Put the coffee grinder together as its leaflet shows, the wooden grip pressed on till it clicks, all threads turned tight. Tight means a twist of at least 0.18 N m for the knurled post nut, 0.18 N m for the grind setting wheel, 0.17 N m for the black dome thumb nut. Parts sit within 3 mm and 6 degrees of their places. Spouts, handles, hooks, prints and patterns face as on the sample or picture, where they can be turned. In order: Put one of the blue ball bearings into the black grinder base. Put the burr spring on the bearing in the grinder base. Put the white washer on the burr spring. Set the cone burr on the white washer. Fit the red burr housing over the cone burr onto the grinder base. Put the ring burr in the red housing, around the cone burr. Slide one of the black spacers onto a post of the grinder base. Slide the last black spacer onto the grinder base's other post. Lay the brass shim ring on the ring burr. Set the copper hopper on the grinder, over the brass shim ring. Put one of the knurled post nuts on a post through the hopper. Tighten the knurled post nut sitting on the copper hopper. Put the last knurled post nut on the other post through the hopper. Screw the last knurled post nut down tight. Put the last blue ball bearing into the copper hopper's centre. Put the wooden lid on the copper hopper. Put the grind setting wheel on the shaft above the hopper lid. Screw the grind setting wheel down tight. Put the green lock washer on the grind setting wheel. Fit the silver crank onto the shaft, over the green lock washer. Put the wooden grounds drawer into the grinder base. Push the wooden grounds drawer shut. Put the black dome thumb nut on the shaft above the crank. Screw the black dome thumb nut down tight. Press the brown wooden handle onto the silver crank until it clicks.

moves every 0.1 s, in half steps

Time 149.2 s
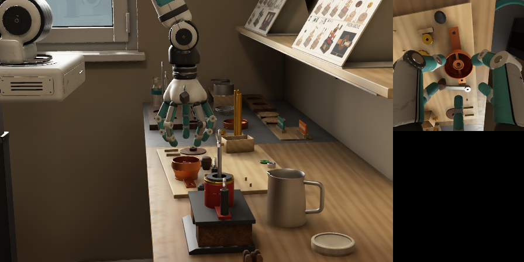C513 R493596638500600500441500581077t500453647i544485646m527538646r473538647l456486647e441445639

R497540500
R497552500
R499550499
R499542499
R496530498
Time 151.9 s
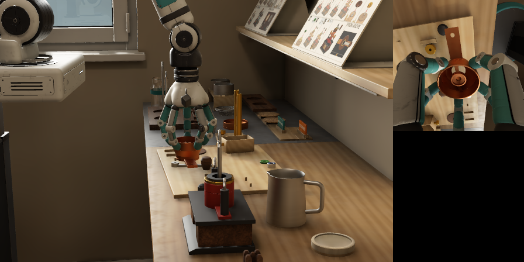C513 R494594630500600500441500581066t500459646i539487646m524533646r476533646l461488646e440445636

R516414416500502500500
R516418410
R516424407499502501500
R517428405
R518434400500502500500
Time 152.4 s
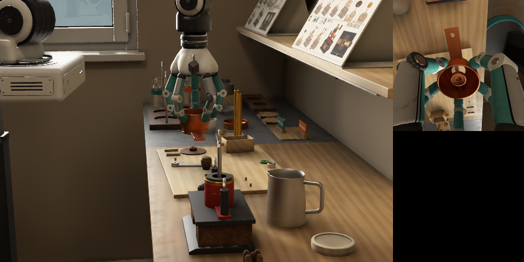C513 R499572606500600500443500582066t500459646i539487646m524533646r476533646l461487646e428440629

R520436399500504500500
R518442398
R519446395497502500500
R519450392
R519456392500502500500
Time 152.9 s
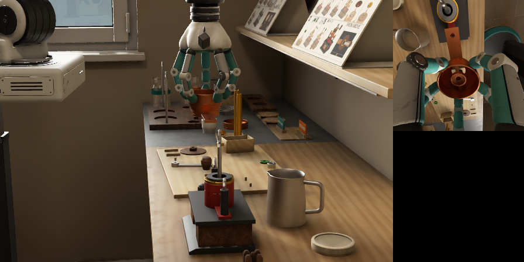C513 R505557577500600500445500583066t500459646i539487646m524533646r476533646l461487646e429442621

R520468393500502500500
R518480398
R515496412
R511510431497502500500
R507520459
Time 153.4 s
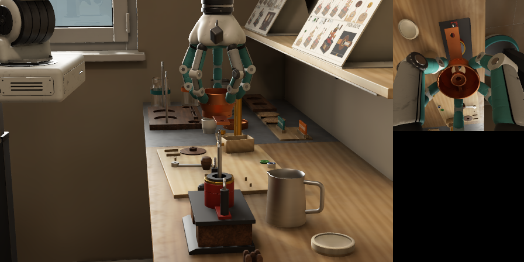C513 R510554551499600500446499584066t500459646i539487646m524533646r476533646l461487646e437450609

R502522482
R499512496
hold
R499496501
hold
